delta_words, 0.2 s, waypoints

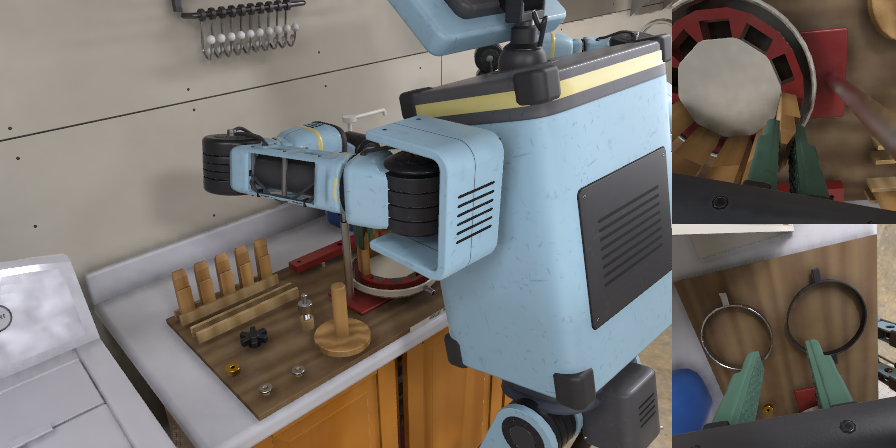R 355 420 1377, 0 100 -1, 63 -1 -77, 38. L 20 541 1087, 0 100 1, -94 1 -35, 10. Base. Camera 679, -3 42 91, 100 8 0

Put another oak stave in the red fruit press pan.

L down 5 close 10 B500500500
